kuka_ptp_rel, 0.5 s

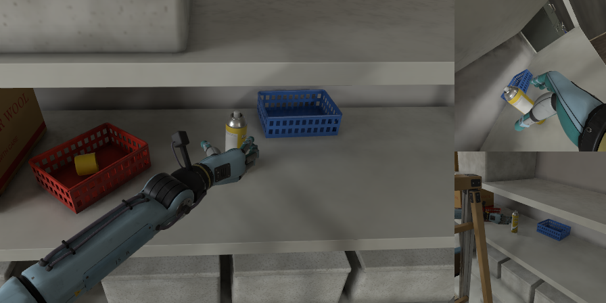R joints 12 86 -93 119 89 8 76, 252 -697 150, -5 -98 -20, -100 3 6, 95, tips 15 -8 124, 21 102 126, 4 102 125, -13 103 122, -28 101 104. Torso joints 851. Camera 293 -22 617, -5 -81 -59, -100 5 1

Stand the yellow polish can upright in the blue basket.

PTP_REL {A1 0.14, A2 -0.37, A3 0.35, A4 0.16, A5 0.45, A6 -0.44, A7 -0.19}
GRIP(95.4)
